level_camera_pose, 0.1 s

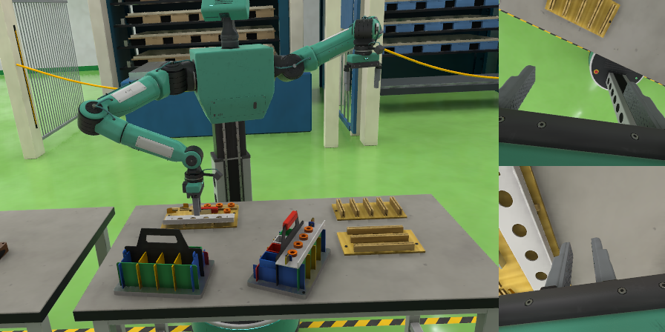R -228 708 1483, -1 100 -2, -4 -2 -100, 24. L 414 315 1690, 0 100 0, -97 0 -24, 110. Base. Camera 815, -2 34 94, 100 5 0
R443677621499600498496498400024 L604579673500600500403500476110 B500500500

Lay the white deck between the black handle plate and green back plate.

R450680630499600499497499400024
